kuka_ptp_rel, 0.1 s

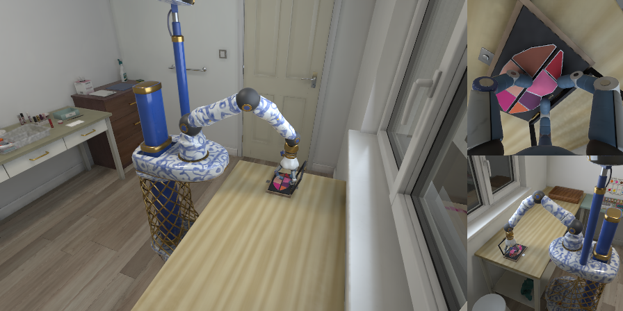R joints 8 56 35 95 -44 43 41, 536 143 21, 0 1 -100, 99 12 0, 43, tips 0 -30 132, 25 15 132, -25 15 133. Torso joints 547. Base. Camera 670 -980 809, -32 80 -50, 93 36 0

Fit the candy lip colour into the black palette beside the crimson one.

PTP_REL {A1 -0.44, A2 -0.08, A3 0.13, A4 -0.31, A5 0.23, A6 0.36, A7 0.20}
GRIP(43.2)
